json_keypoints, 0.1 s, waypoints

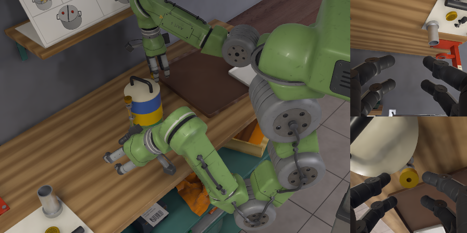R 610 -90 192, -5 -6 -100, 77 -64 0, 40, tips 18 -31 147, 18 26 146, -18 24 146, -18 -24 146. L 421 322 276, 75 1 -67, -2 100 0, 35, tips 18 26 147, 18 -26 146, -18 -26 146, -18 26 146. Base. Camera -103 784 997, 45 -59 -67, -83 -56 -6
{"right": {"points": [616.3, -83.0, 312.1, 587.1, -70.6, 192.5, 633.5, -108.8, 192.4], "thumb": [18.1, -30.6, 146.5], "index": [18.4, 25.5, 146.5], "middle": [-18.4, 24.1, 146.2], "ring": [-18.4, -24.4, 146.2]}, "left": {"points": [331.1, 320.1, 356.1, 420.2, 349.3, 276.3, 421.2, 293.9, 276.3], "thumb": [18.4, 25.8, 146.6], "index": [18.4, -25.7, 146.5], "middle": [-18.4, -25.7, 146.5], "ring": [-18.4, 25.7, 146.5]}, "base": [0.0, 0.0, 0.000]}

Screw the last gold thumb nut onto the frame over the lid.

{"right": {"points": [618.0, -82.7, 315.5, 586.8, -77.0, 196.0, 639.9, -104.5, 195.7], "thumb": [19.1, -29.5, 147.0], "index": [18.4, 25.2, 146.4], "middle": [-18.4, 24.2, 146.0], "ring": [-18.4, -24.4, 145.9]}, "left": {"points": [330.7, 319.7, 356.2, 419.9, 349.2, 276.5, 421.0, 293.2, 276.6], "thumb": [18.4, 26.4, 146.9], "index": [18.4, -25.8, 147.0], "middle": [-18.4, -25.8, 147.0], "ring": [-18.4, 25.8, 147.0]}}
